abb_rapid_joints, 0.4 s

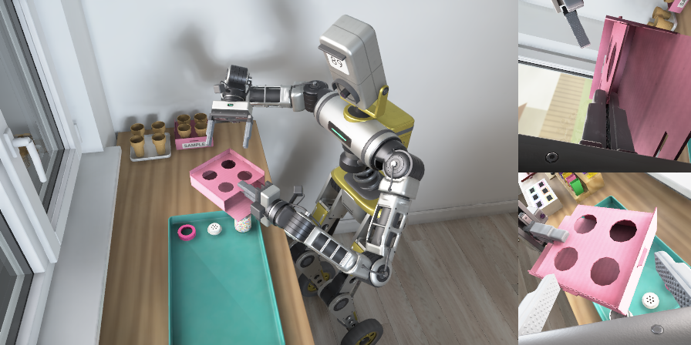R joints 79 41 -40 115 -97 80 24, 460 -76 354, 50 64 -59, 74 -67 -10, 101. L joints 38 27 -14 108 -80 60 -127, 481 61 300, 26 -96 0, 0 0 -100, 1. Torso joints 407. Base. Camera 881 898 1147, -36 -67 -65, -88 48 0
T_ROB_R: MoveAbsJ [79.1,41.0,-40.3,115.0,-96.7,80.4,24.2], vmax, fine, tool0;
T_ROB_R: g_MoveTo 101.0;
T_ROB_L: MoveAbsJ [37.7,26.9,-13.8,107.7,-80.2,60.4,-126.7], vmax, fine, tool0;
T_ROB_L: g_MoveTo 1.0;
Set_torso [406.8];
Set_base [0.0,0.0,0.0];

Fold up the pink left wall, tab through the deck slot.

T_ROB_R: MoveAbsJ [97.4,27.4,-58.2,116.4,-110.6,102.4,63.9], vmax, fine, tool0;
T_ROB_R: g_MoveTo 110.0;
T_ROB_L: MoveAbsJ [37.9,26.9,-13.9,107.7,-80.4,60.4,-126.4], vmax, fine, tool0;
T_ROB_L: g_MoveTo 0.0;
Set_base [-0.3,0.0,0.0];
